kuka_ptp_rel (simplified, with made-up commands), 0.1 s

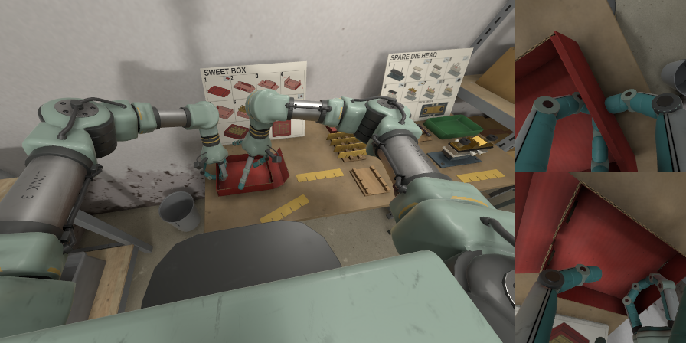R joints 80 27 -85 101 115 -102 15, 485 -65 906, 0 13 -99, -1 99 13, 139, tips 0 -7 142, 98 57 127, -98 57 126. L joints 91 12 -116 72 143 -91 -11, 490 64 846, -33 -1 -94, -1 100 -1, 2, tips 0 14 132, 5 -3 134, -5 -3 133. Torso joints 368. Base. Head -10 53. Camera 99 -13 1394, 59 -10 -80, -17 -99 0

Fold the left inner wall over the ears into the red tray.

R: GRIP(140.6)
R: SET_index({index_x 1.3, index_y -0.1, index_z -0.2})
L: GRIP(0.3)
